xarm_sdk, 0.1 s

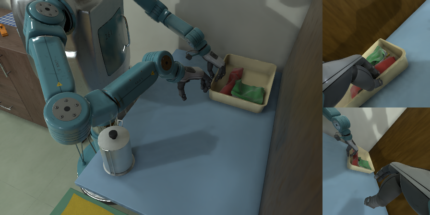R 458 -117 1023, 16 13 -98, 74 64 21, 62, tips 14 8 125, 21 85 126, 4 85 126. L 525 214 850, 14 -2 -99, -98 17 -14, 0, tips 15 -38 124, 22 -50 125, 4 -51 125. Base. Camera 519 -775 1582, -19 69 -70, 97 26 0
right.set_servo_cartesian([457.9, -117.3, 1022.8, 168.1, -0.1, 130.5])
right.set_gripper_position(546)
right.move_thumb(14.5, 8.4, 124.6)
right.move_index(21.2, 85.0, 125.6)
right.move_middle(4.1, 85.2, 125.7)
left.set_servo_cartesian([525.0, 213.5, 849.6, -171.9, 0.0, -99.7])
left.set_gripper_position(0)
left.move_thumb(14.8, -37.6, 124.0)
left.move_index(22.1, -50.0, 125.4)
left.move_middle(4.2, -51.0, 125.1)
base.move(0.0, 0.0, 0.0)

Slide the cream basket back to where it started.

right.set_servo_cartesian([458.1, -117.0, 1022.7, 168.1, -0.1, 130.5])
right.set_gripper_position(551)
right.move_thumb(14.6, 8.0, 124.6)
right.move_index(21.2, 85.2, 125.6)
right.move_middle(4.1, 85.5, 125.8)
left.set_servo_cartesian([530.6, 216.1, 849.6, -171.9, 0.0, -99.6])
left.set_gripper_position(1)
left.move_thumb(16.8, -54.6, 118.0)
left.move_index(20.3, -39.9, 121.3)
left.move_middle(4.4, -46.7, 123.0)
base.move(0.2, 0.0, 0.0)
